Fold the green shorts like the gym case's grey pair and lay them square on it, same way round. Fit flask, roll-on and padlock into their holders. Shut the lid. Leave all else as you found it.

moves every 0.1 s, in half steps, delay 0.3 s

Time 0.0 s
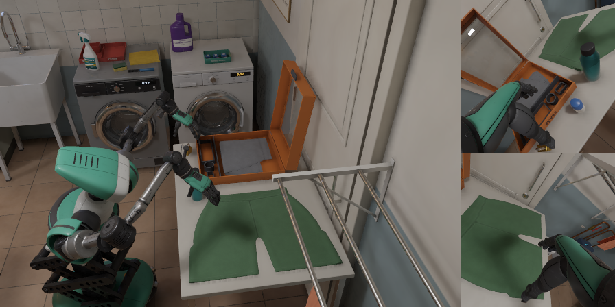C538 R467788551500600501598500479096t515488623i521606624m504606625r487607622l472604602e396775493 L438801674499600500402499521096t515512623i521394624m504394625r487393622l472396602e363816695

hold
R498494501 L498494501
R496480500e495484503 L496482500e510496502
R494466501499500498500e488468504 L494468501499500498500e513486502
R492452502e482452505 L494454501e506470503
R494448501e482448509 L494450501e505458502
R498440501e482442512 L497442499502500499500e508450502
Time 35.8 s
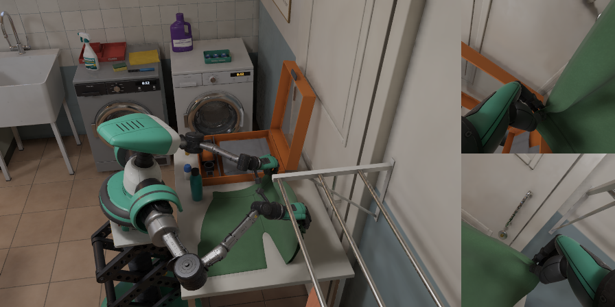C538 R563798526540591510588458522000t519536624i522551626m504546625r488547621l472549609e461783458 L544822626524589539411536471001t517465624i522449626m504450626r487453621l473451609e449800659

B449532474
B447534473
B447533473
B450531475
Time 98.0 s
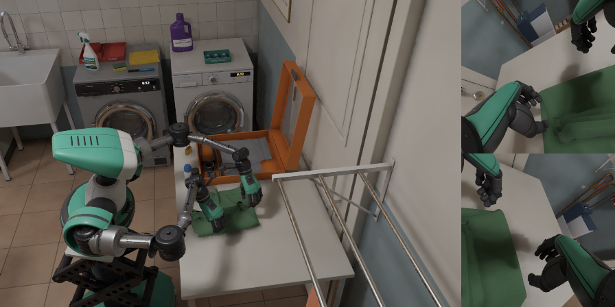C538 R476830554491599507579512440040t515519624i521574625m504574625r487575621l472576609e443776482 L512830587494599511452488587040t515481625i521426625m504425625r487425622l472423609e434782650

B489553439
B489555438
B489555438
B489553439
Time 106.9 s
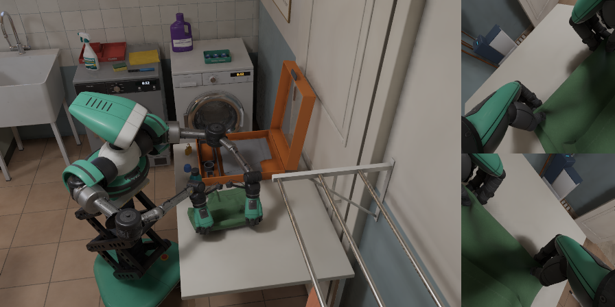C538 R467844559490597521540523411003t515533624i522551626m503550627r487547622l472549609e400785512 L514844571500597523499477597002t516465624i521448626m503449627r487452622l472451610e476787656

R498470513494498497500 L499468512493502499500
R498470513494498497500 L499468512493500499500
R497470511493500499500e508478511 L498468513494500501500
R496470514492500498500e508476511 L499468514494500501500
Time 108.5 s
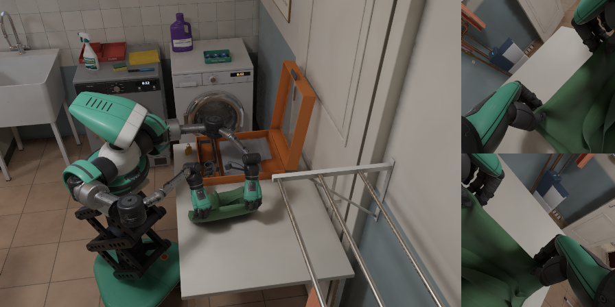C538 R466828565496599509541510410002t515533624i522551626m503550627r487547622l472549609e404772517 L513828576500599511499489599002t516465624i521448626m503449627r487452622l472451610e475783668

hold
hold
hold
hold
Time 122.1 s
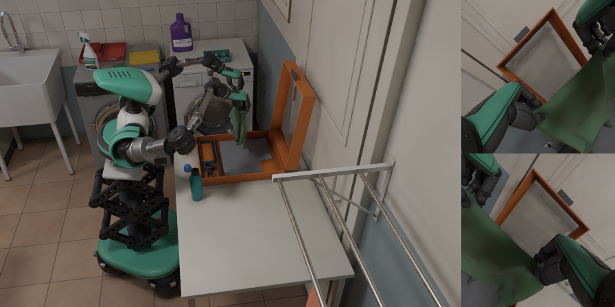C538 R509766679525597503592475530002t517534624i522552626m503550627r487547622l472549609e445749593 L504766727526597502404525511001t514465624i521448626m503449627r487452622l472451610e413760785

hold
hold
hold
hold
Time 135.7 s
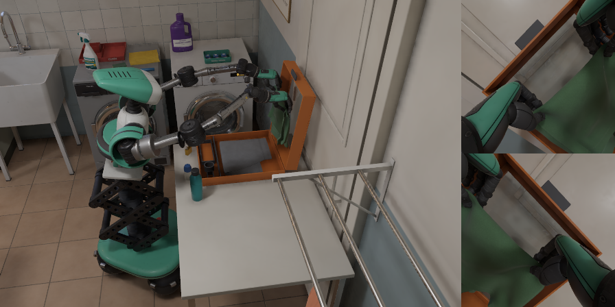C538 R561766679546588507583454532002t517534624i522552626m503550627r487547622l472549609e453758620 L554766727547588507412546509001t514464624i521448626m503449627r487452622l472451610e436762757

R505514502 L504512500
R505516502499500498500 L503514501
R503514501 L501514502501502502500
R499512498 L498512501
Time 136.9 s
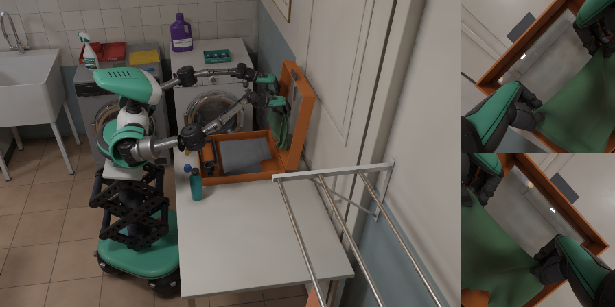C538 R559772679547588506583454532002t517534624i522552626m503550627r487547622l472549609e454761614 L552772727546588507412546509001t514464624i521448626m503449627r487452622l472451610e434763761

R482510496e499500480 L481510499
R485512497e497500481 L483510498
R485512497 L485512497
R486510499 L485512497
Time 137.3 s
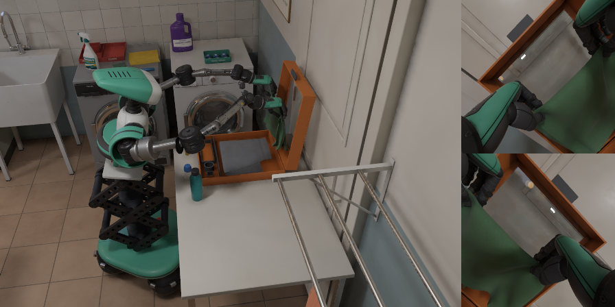C538 R555774679547588507582454533002t517534624i522552626m503550627r487547622l472549609e453760609 L548774726547588507412546509001t514464624i521448626m503449627r487452622l472451610e432764766

R486512499 L486512499
R486514499 L486514499
R487514498 L487514498
R487514498 L487514498
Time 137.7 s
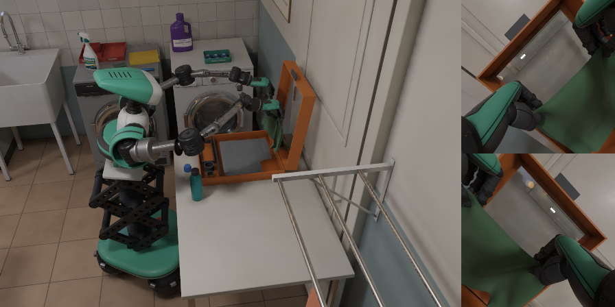C538 R552777678547588506582454532002t517534624i522552626m503550627r487547622l472549609e453760605 L545777726546588507412546509001t514464624i521448626m503449627r487452622l472451610e430766768

R490514498 L490512498
R492510498 L492510498
L496504500
R497500499
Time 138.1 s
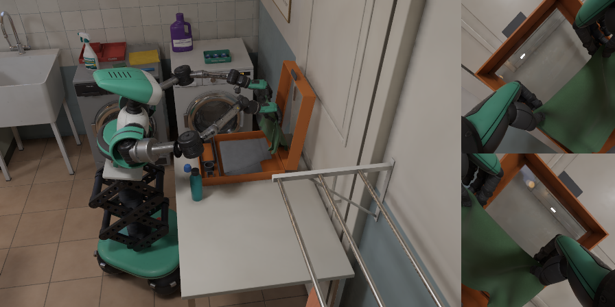C538 R550780678547588506583454532002t517534624i522552626m503550627r487547622l472549609e452761602 L542780725546588507412546509001t514464624i521448626m503449627r487452622l472451610e429767771

hold
hold
hold
hold
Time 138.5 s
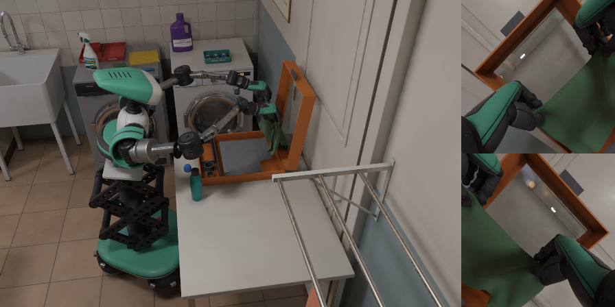C538 R549781678547588506583454532002t517534624i522552626m503550627r487547622l472549609e452762601 L542781725546588507412546509001t514464624i521448626m503449627r487452622l472451610e429768772

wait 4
R497502499 L497504499
R495508498 L495510498
R493516499 L493516499
R491520500 L491520500
R490522498 L490522498500498500500
R490522498 L490522498
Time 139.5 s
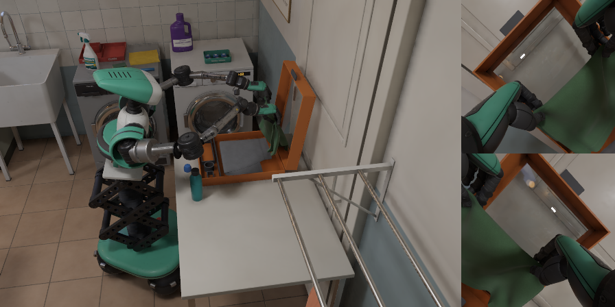C538 R549782678547588506583454532002t517534624i522552626m503550627r487547622l472549609e452762601 L542782725546588507412546509001t514464624i521448626m503449627r487452622l472451610e428768772

R492522498 L490522498
R490522498 L490524498e493504508
R490522498 L490524498
R490520498500498500500 L490522498
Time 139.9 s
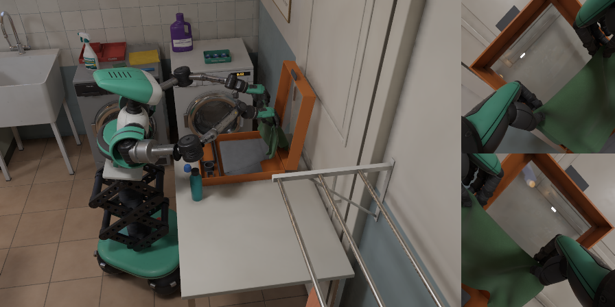C538 R547787677547588506583454532002t517534624i522552626m503550627r487547622l472549609e452764599 L540787725546588507411546508001t514464624i521448626m503449627r487452622l472451610e428770774

R492522498 L490524498
R492522498 L492522498
R490524498e498504492 L491522500
R490524498 L491522500
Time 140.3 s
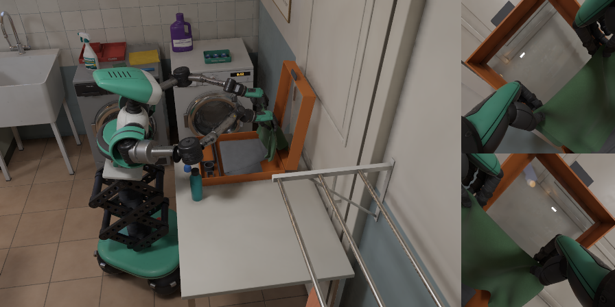C538 R545792677547588507582454533002t517534624i522552626m503550627r487547622l472549609e452766597 L538792725546588507411546508001t514464624i521448626m503449627r487452622l472451610e426772775

R491522500 L490524498
R490526498501500502500 L490528498
R492526498 L492528498
R492526498 L493526499
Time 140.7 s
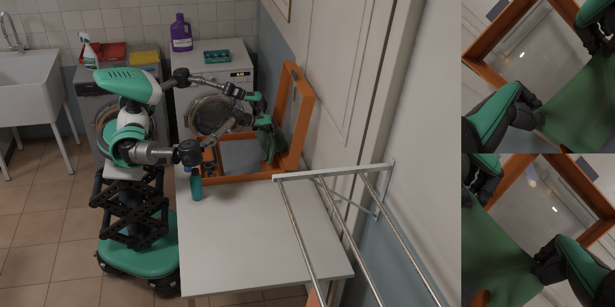C538 R544797677547588507582454533002t517534624i522552626m503550627r487547622l472549609e452767595 L537797725546588507412546508001t514464624i521448626m503449627r487452622l472451610e425774777

R491524500 L490524498
R489522501 L488520499498500501500
R488518499 L488516499
R487514498 L487514498
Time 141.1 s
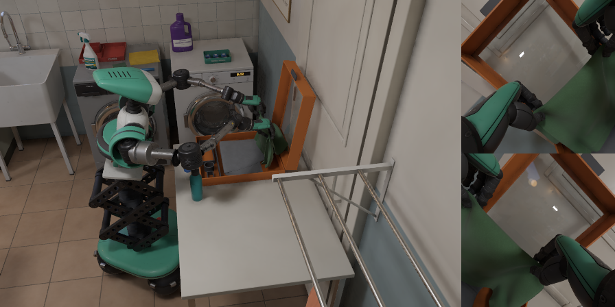C538 R542803677546588507583454533002t517534624i522552626m503550627r487547622l472549609e452770594 L535803724546588507412546508001t514464624i521448626m503449627r487452622l472451610e425777778

R485510497 L485510497
R482508496 L482506496e491496509
R478506496e495498487 L478506496501500502500
R475506495e495496487 L476506497
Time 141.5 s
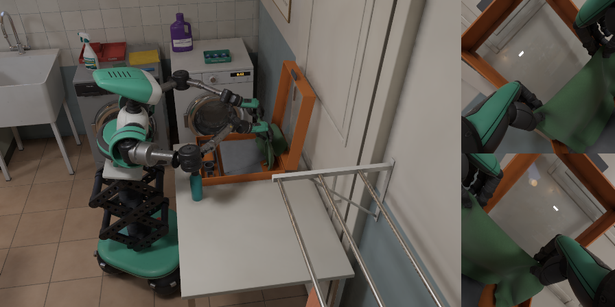C538 R540807677546588507583454533002t517534624i522552626m503550627r487547622l472549609e452772593 L533807724546589506411545508001t514464624i521448626m503449627r487452622l472451610e424779779

R473502496501500502500e492492486 L471504497499500503500
R471502497499500503500e493496488 L471502497
R474500498 L475500495
R479502495 L480504497
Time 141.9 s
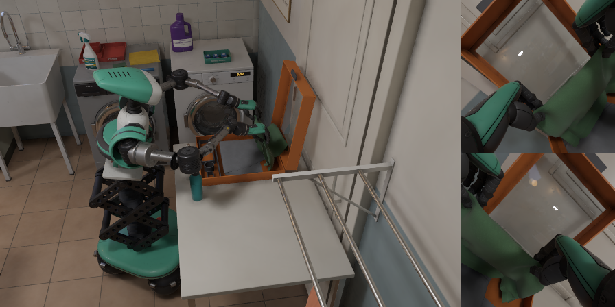C538 R536809676546588507583454533002t517534624i522552626m503550627r487547622l472549609e451772590 L529809723546589507411545508001t514464624i521448626m503449627r487452622l472451610e422778781

R490498498 L490500498
R496498500 L496498500
hold
hold
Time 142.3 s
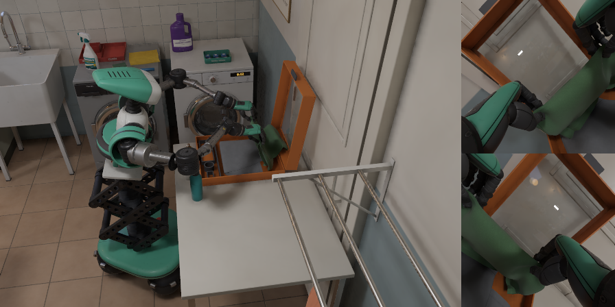C538 R531810675545589507583455533002t517534624i522552626m503550627r487547622l472549609e449772587 L524809723545589507411544508001t514464624i521448626m503449627r487452622l472451610e419778783

hold
hold
hold
hold
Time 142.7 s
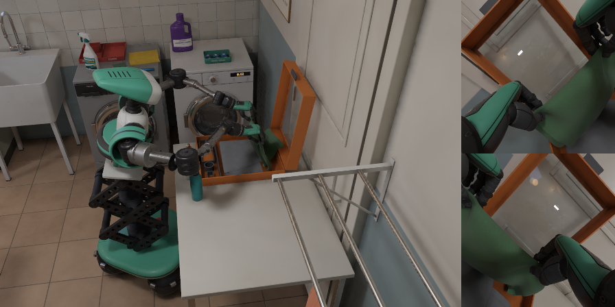C538 R530810675545589507583455533002t517534624i522552626m503550627r487547622l472549609e449772587 L523809723545589506411544508001t514464624i521448626m503449627r487452622l472451610e419778783

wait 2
R493498499 L495498498
R487500498501500502500 L487500498
R479502495 L479502495
R475504495 L475504495501498502500
R473504496 L473504496
R473504496499500503500 L473504496
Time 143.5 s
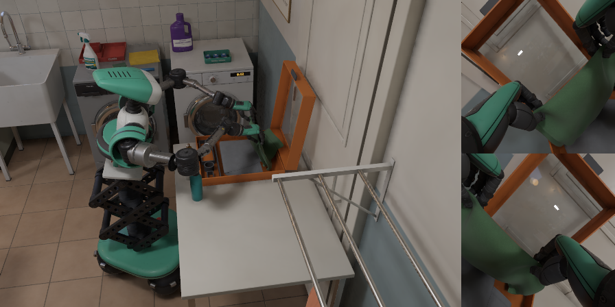C538 R529810675545589507583456533002t517534624i522552626m503550627r487547622l472549609e449772586 L522810722545589506411544508001t514464624i521448626m503449627r487452622l472451610e419779783

R473506496 L473506496498500501500
R473506496 L475506495
R473508496 L476508497499500503500
R475508495501500502500e494496489 L475508495
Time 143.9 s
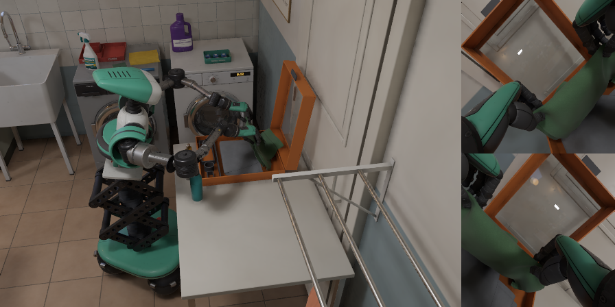C538 R524811674544589507584456533002t517534624i522552626m503550627r487547622l472549609e448773584 L517811721544589507410544508001t514464624i521448626m503449627r487452622l472451610e417779785

R477510494499500503500 L475508495
R478510496499500503500 L476510497501500502500
R476510497 L478510496
R476512497499500503500 L478512496499500503500
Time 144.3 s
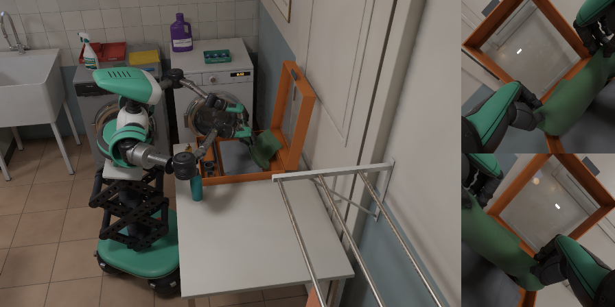C538 R519813673543590507584457533002t517534624i522552626m503550627r487547622l472549609e447773581 L512813721543590506410543507001t514464624i521448626m503449627r487452622l472451610e415780787

R476514497 L476514497499500503500e491498505
R478514496 L476514497e491498505
R478516496501500502500 L478514496e493500504
R478516496 L478516496499500503500
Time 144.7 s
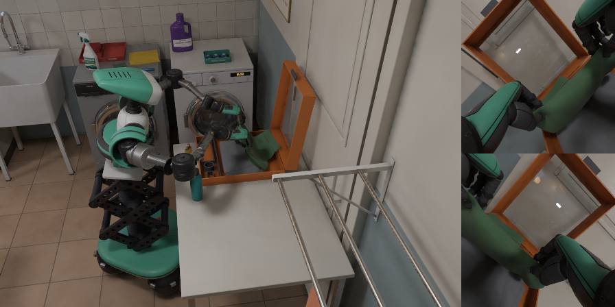C538 R514815672542591506585458533002t517534624i522552626m503550627r487547622l472549609e446774580 L507815720542590507409542508001t514464624i521448626m503449627r487452622l472451610e413781788

R478516498499500503500 L478516498
R478514498499500503500 L478516498499500503500
R478514498500500504500 L478516498500500504500
R480516497 L479516495500500504500
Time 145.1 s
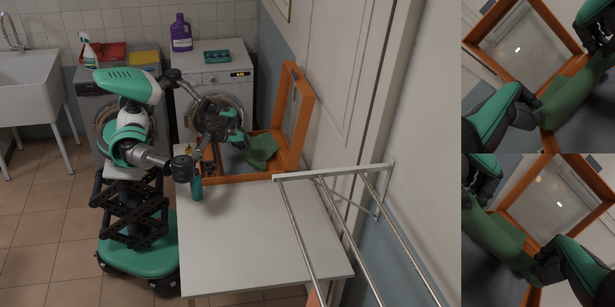C538 R509819672541591507585459533002t517534624i522552626m503550627r487547622l472549609e445775578 L502818719541591506409541507001t514464624i521448626m503449627r487452622l472451610e411781789

R480516497500500504500 L479516495500500504500
R480518497498500505500 L480516497498500505500
R480516497 L480516497
R480518497499500503500 L480518497499500503500
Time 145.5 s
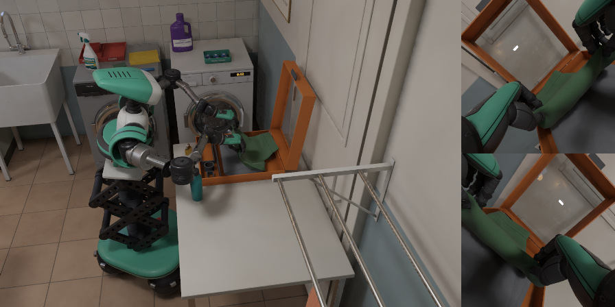C538 R505822671539592506586461533002t517534624i522552626m503550627r487547622l472549609e444776577 L498822719539592506408538508001t514464624i521448626m503449627r487452622l472451610e410782790

R482518496500500504500 L483518498500500504500
R482518496498500505500 L483518498498500505500
R485516497e499498498 L485516497
R488512499499498503500 L487512498499500503500
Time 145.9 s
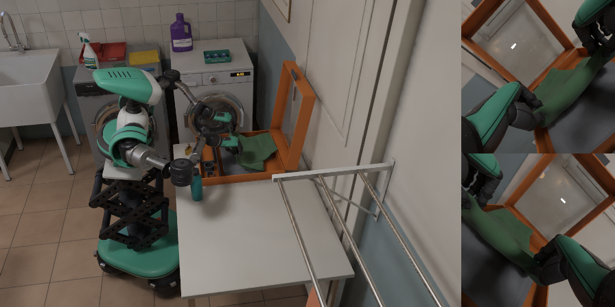C538 R501826671537593506587464533002t517534624i522552626m503550627r487547622l472549609e444778576 L494826718536593506407536507001t514464624i521448626m503449627r487452622l472451610e408784791

R494504501
R497502499501500502500
hold
hold
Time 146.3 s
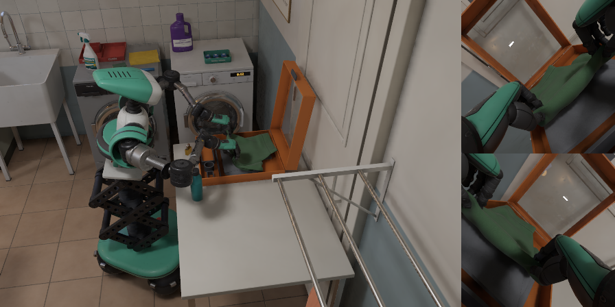C538 R498829670534594505588466534002t517534624i522552626m503550627r487547622l472549609e443778576 L491829717534594505406534507001t514464624i521448626m503449627r487452622l472451610e408785791

R498498501
hold
R496502500 L497502499
R495504498 L495506498
R491508496499500503500 L489510497499500503500
R488510495 L486510496
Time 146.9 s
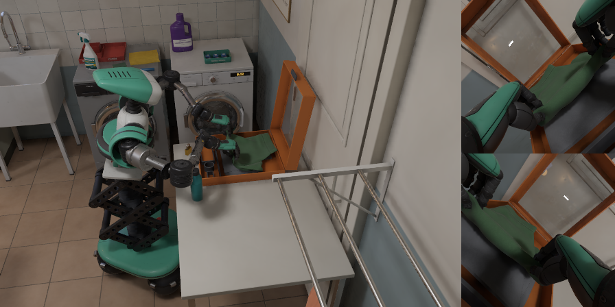C538 R498830670533594506588467534002t517534624i522552626m503550627r487547622l472549609e443778576 L491830717533594505406533507001t514464624i521448626m503449627r487452622l472451610e408785791

R486512496499500503500 L486512496499500503500
R486512496499500503500 L487512498500500504500
R486512496499500503500 L487512498
R486512496498500505500 L486512496499500503500
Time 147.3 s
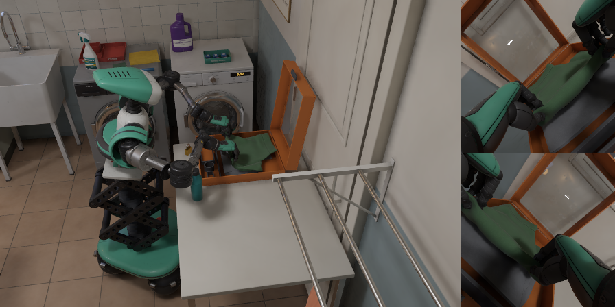C538 R496832669532594505589468534002t517534624i522552626m503550627r487547622l472549609e443779575 L489832717533594505406532507001t514464624i521448626m503449627r487452622l472451610e407786791

R486512496 L486512496499500503500
R486512496499500503500 L486512496498500505500
R486512496500500504500 L486512496
R487510498498500505500 L487510498500500504500
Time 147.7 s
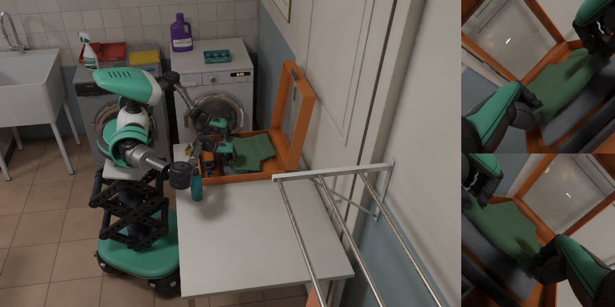C538 R494834669530595505589470534002t517534624i522552626m503550627r487547622l472549609e443780574 L487834716530595505405530507001t514465624i521448626m503449627r487452622l472451610e407786791

R487510498498500505500 L486510499500500504500
R486510496498500505500 L486512499498500505500e500496500
R486512496500500504500 L485512497498500505500
R485510497500500504500 L486510496498500505500
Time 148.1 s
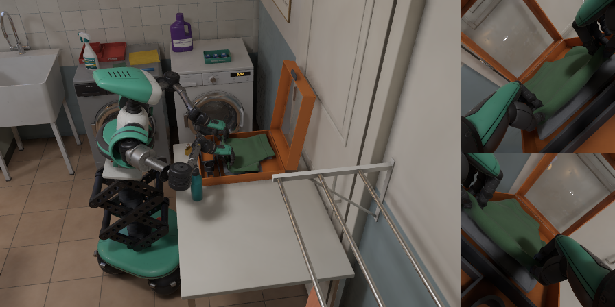C538 R491837668527596504590473534002t517534624i522552626m503550627r487547622l472549609e442781574 L484837716528596504404527507001t514465624i521448626m503449627r487452622l472451610e407787791

R487508498500500504500e499494498 L487508498500500504500
R490506498500500504500 L490506498500500504500
R496504500499500503500
L497502499
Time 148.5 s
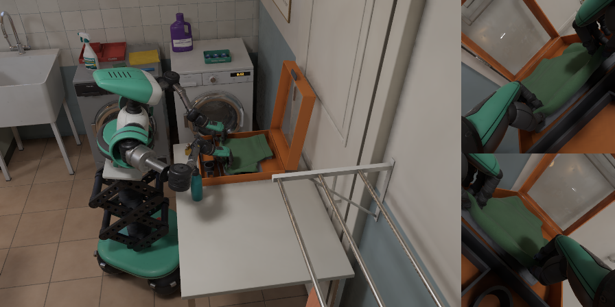C538 R488840667524597504591476534002t517534624i522552626m503550627r487547622l472549609e442782573 L481840715524597503403524507001t514465624i521448626m503449627r487452622l472451610e407787791

hold
hold
hold
hold
